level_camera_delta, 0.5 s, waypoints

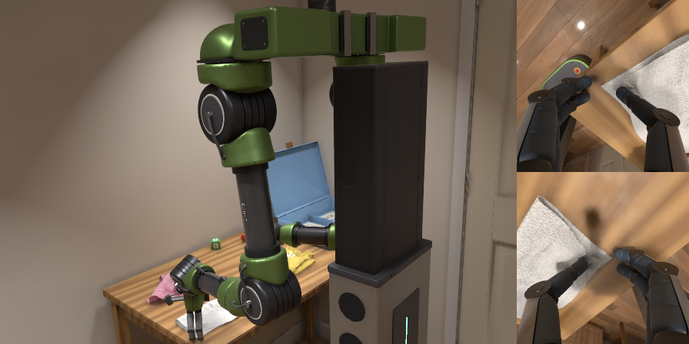R -51 758 1345, 0 100 0, 100 0 1, 36, tips 0 -28 146, 12 23 147, -12 26 147. L -216 759 1176, 0 100 0, -4 0 100, 33, tips 0 26 145, 12 -22 146, -12 -24 146. Base. Camera 782, -1 24 97, 100 5 0

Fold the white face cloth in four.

R516490501500499500499t500502500i500503500m500500500 L500490486500501500503t500501500i500497500m500498500 B500500500
